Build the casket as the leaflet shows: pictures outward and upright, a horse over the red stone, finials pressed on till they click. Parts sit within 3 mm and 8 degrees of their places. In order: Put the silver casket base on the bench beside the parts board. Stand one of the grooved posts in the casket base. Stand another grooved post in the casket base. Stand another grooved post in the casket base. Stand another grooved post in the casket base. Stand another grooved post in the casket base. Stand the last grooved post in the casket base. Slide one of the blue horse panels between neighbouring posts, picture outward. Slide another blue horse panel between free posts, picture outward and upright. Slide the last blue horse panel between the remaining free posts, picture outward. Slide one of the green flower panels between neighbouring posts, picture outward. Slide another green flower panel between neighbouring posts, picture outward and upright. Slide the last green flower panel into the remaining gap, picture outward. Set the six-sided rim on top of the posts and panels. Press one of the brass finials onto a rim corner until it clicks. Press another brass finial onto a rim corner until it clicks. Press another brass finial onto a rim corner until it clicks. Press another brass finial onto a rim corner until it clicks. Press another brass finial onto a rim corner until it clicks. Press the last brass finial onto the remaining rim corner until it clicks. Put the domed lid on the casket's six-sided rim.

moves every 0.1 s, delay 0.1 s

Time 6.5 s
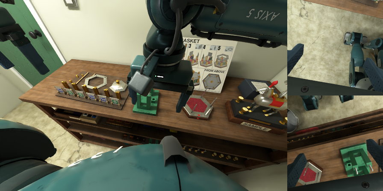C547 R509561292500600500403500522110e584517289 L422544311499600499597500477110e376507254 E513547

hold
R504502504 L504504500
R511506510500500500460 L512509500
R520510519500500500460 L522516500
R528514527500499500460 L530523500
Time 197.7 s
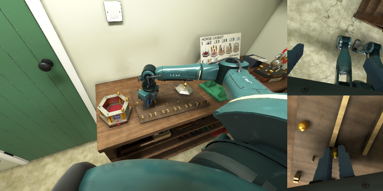C544 R507620349500600500570500572012e579553331 L410569256500600500587500549110e392492187 E471543

R499480500
R494467500
R488460500
R476457499500499500500
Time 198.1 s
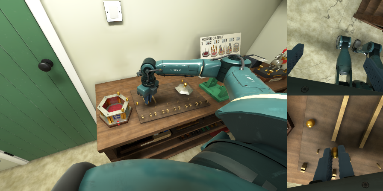C544 R504605349500600500570500572012e578549332 L410569256500600500587500549110e391492187 E471543

R465459500
R454468500500499500500
R448478500500499500500e449488512
R444486499
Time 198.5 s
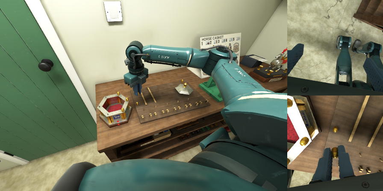C544 R487594349501600499568500573012e561544337 L410569256500600500587500549110e392492187 E471543

R442491500501499500500
R442496500500498501500
R443498500500498501500
R449501500
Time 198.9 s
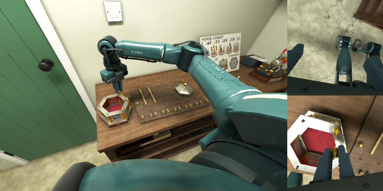C544 R460591349501600499567500574012e537542337 L410569256500600500587500549110e392492187 E471543

R457504500501499500500
R470508501
R482510501
R493507501
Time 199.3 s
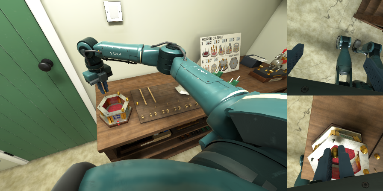C544 R449594349501600500566500575012e522543334 L410569256500600500587500549110e392492187 E471543

R498503500
hold
hold
hold
R501502501500499500500
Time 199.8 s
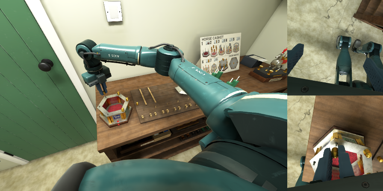C544 R449594349501600500566500575012e522543334 L410569256500600500587500549110e392492187 E471543

R501504502500499501500
R501506502
R501506501
R500506500
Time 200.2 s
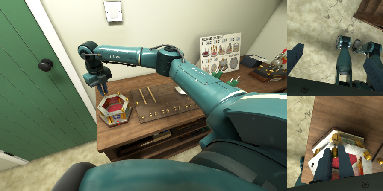C544 R449597350500600500566500576012e523544334 L410569256500600500587500549110e392492187 E471543

R500505500
R500505500
R500505500
R500505500
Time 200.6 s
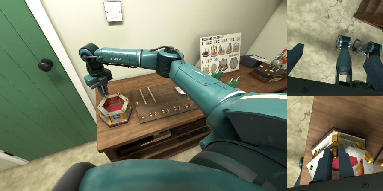C544 R449599350500600500566500575012e523545334 L410569256500600500587500549110e392492187 E471543

R500504500
hold
hold
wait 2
R500502500
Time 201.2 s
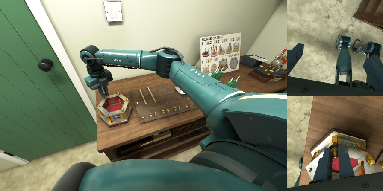C544 R449600350500600500566500576012e523546334 L410569256500600500587500549110e392492187 E471543

R500504500
R500505500
R500505500
R500505500
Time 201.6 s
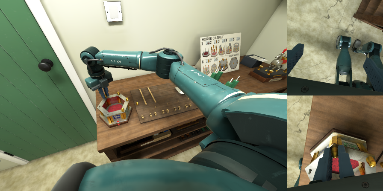C544 R449601350500600500566500575012e523547334 L410569256500600500587500549110e391492187 E471543

R500507500
R500509500
R500510500
R500511500
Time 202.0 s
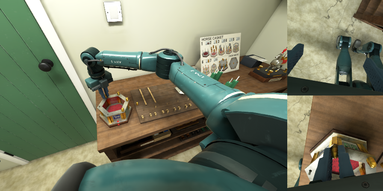C543 R449601350499600500566500575012e523547334 L410569256500600500587500549110e391492187 E471543

hold
R500508500
R500506500
R500504500
R500502500
R500499500
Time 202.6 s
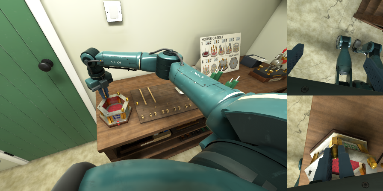C544 R449602350499600500566500575012e523547334 L410569256500600500587500549110e391492187 E471543

R500497500
hold
hold
R500500500
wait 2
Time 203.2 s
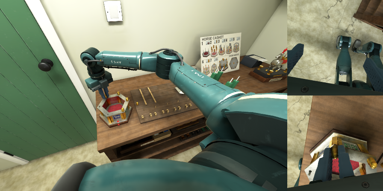C544 R449602350500600500566500575012e523547334 L410569256500600500587500549110e392492187 E471543

hold
R500500500500500500514
hold
hold
hold
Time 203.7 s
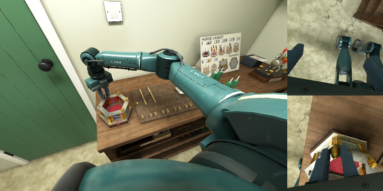C544 R449602350500600500566500575026e523547334 L410569256500600500587500549110e392492187 E471543

R500499500
R500492500
R501482500
R508477500500495500500
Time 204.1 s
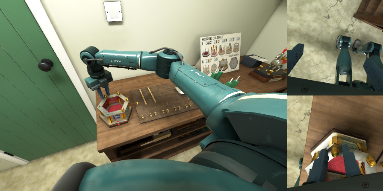C544 R449598350500600500566500576026e523545334 L411569256500600500587500549110e392492187 E471543

R517478501500488500500
R529483502500480500500
R538489503500474499500
R544494503500470499500
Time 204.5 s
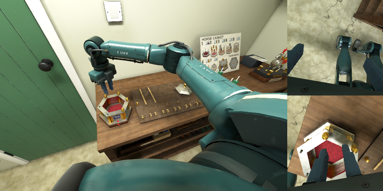C544 R460591350500600501544500590026e534542337 L410569256500600500587500549110e392492187 E471543

R546497503499469500500
R546502504499469500500
R545509504499469499500
R541521503500472499500
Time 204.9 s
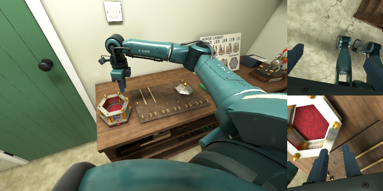C544 R479591352500600500500500600026e553543338 L410569256500600500587500549110e391492187 E471543

R535531502500476499500
R525537501499483499500
R514536501499490500500
R506530501500495500500
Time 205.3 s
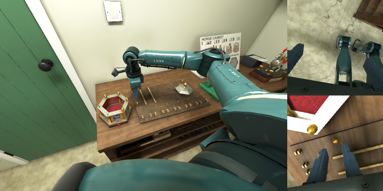C544 R490605352500600500474500596026e564549336 L410569256500600500587500549110e391492187 E471543

R503522501
R501512500
hold
hold
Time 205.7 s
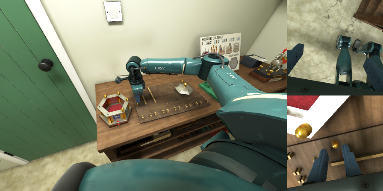C544 R491611353500600500472500596026e564551336 L410569256500600500587500549110e392492187 E471543

hold
R499504500
R499509500
R500513500
R500513501
